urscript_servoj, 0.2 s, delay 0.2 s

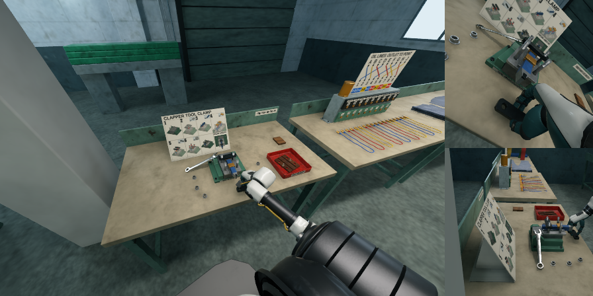R joints -12 35 107 17 -59 29, 400 -413 887, 0 0 -100, 97 -26 0, 23, tips 15 27 124, 23 65 125, 7 65 125, -10 40 59, -21 39 54. Torso joints 456. Base. Camera 62 -51 1568, 65 -41 -65, -53 -85 0
servoj([-0.2071, 0.6192, 1.8693, 0.2996, -1.0306, 0.5132])
rq_move(195)
set_thumb([0.015, 0.027, 0.124])
set_index([0.023, 0.065, 0.125])
set_middle([0.007, 0.065, 0.125])
set_ring([-0.010, 0.040, 0.059])
set_little([-0.021, 0.039, 0.054])
set_torso([0.456])
set_base([0.000, 0.000, 0.0000])

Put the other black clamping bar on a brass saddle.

servoj([-0.2102, 0.8608, 2.0737, 0.4418, -1.1836, 0.6934])
rq_move(234)
set_thumb([0.017, 0.049, 0.117])
set_index([0.022, 0.053, 0.121])
set_middle([0.006, 0.055, 0.121])
set_ring([-0.010, 0.041, 0.057])
set_little([-0.021, 0.041, 0.051])
set_base([0.000, 0.000, -0.0001])
